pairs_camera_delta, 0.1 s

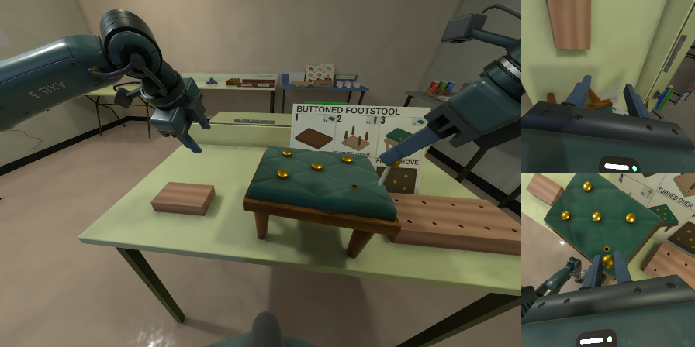R 216 -32 279, -32 45 83, 79 -35 50, 22. L -147 -90 424, 12 39 91, 20 -91 36, 59. Base. Camera 1201, 0 -82 -57

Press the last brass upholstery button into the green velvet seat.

R: position x=-8 y=+1 z=+0 rotation rx=+0.1 ry=-2.5 rz=-1.3 grip=-22 | L: position x=+0 y=+0 z=+0 rotation rx=+0.0 ry=+0.0 rz=-0.1 | base forward=+0 left=+0 turn_left=+0.0
